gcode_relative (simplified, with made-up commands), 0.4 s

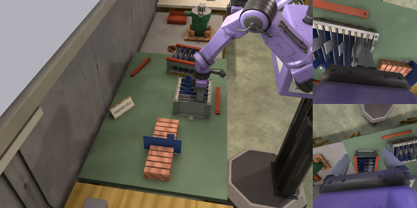R 320 -240 292, 0 0 -100, 0 100 0, 94. L 437 101 104, 0 0 -100, -3 100 0, 1. Base. Camera 406 1103 944, 17 -73 -66, -98 -21 -2

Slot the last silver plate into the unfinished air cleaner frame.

T2 G91 G1 X0.0 Y-0.1 Z0.4 A0.0 B0.0 C0.0 S12.8
